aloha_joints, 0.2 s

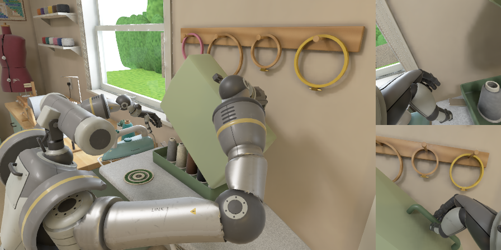R joints 137 55 -67 98 -111 65 -107, 759 -208 1257, 47 51 -72, 88 -30 35, 5, tips 14 28 105, 18 45 106, 4 46 105, -10 46 103, -24 43 92. L joints 130 69 -89 93 -96 49 -133, 771 340 1024, 20 -40 -89, -97 -22 -12, 56, tips 12 -5 105, 18 -74 105, 3 -73 105, -10 -72 102, -24 -74 92. Torso joints 129. Camera 81 -680 1478, 63 70 -34, 75 -66 1
[2.268, 1.208, -1.562, 1.618, -1.682, 0.852, -2.325, 0.70, 0.012, -0.005, 0.105, 0.018, -0.074, 0.105, 0.003, -0.073, 0.105, -0.010, -0.072, 0.102, -0.024, -0.074, 0.092, 2.399, 0.966, -1.176, 1.718, -1.936, 1.126, -1.876, 0.06, 0.014, 0.028, 0.105, 0.018, 0.045, 0.106, 0.004, 0.046, 0.105, -0.010, 0.046, 0.103, -0.024, 0.043, 0.092, 0.129]

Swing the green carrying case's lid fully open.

[2.303, 1.286, -1.532, 1.732, -1.692, 0.868, -2.373, 0.95, 0.013, 0.007, 0.105, 0.018, -0.085, 0.105, 0.003, -0.084, 0.105, -0.010, -0.084, 0.102, -0.023, -0.084, 0.088, 2.323, 1.118, -1.157, 1.726, -1.817, 0.966, -1.887, 0.00, 0.015, 0.046, 0.098, 0.017, 0.034, 0.102, 0.003, 0.041, 0.103, -0.010, 0.042, 0.101, -0.024, 0.040, 0.091, 0.129]
